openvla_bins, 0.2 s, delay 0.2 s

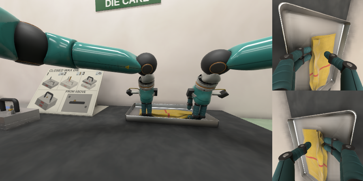R 251 96 414, 9 75 65, -14 66 -74, 33, tips 0 -26 145, 12 24 147, -12 25 147. L 55 94 442, 10 76 64, 14 -65 75, 34, tips 0 26 145, 12 -25 147, -12 -25 146. Base. Camera 178, 0 -99 -10

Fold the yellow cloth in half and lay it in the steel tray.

127 114 119 128 128 128 90 128 128 128 128 128 128 128 128 128 127 114 119 128 128 128 92 128 128 128 128 128 128 128 127 128 128 128 128
